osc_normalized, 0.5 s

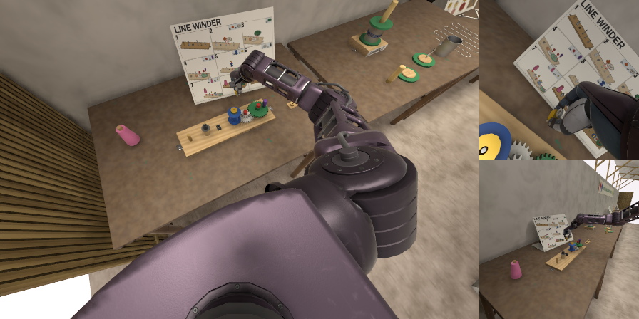R 588 -297 106, 1 0 -100, 100 -2 1, 6, tips 13 26 105, 14 52 106, 6 38 53, -9 36 47, -18 35 42. Base. Head -30 66. Camera 103 -30 632, 35 -20 -91, -50 -87 0

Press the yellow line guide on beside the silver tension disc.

[-0.001, 0.003, 0.001, 0.000, 0.000, 0.000, 1.00, 0.000, 0.000, 0.000, 0.000, 0.000, 0.000, 0.000, 0.000, 0.000, 0.000, 0.000, 0.000, 0.000, 0.000, 0.000, 0.123, 0.383, 0.000, 0.000, 0.000]
